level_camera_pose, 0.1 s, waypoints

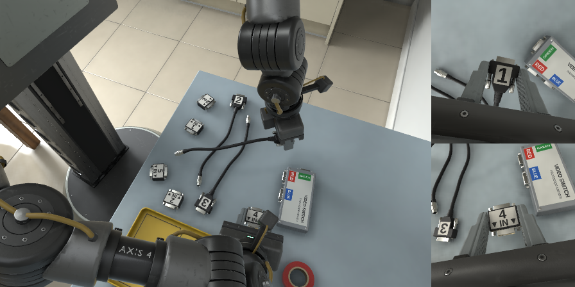R 59 662 195, 19 67 72, 97 0 -26, 39. L 135 632 372, 17 98 4, 17 0 -98, 39. Camera 725, -3 87 49, 100 3 0
R515666299519567572597500474039 L534658343517598504517500402039

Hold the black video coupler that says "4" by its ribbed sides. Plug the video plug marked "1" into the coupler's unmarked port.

R514666300519567572597500475024 L531658340517599498485500401024
